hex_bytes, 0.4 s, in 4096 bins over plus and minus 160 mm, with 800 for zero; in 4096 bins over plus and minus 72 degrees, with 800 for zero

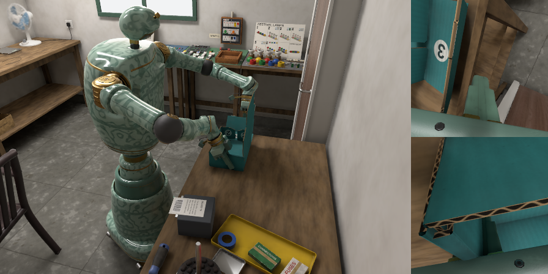R 108 771 998, 49 86 -15, 28 1 96, 9. L 199 769 1339, -13 88 -45, 23 47 85, 0. Base. Camera 794, 0 53 85, 100 0 0

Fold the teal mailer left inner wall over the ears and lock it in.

800800800800800800FFF82266F7F28F2801812FD3800800800
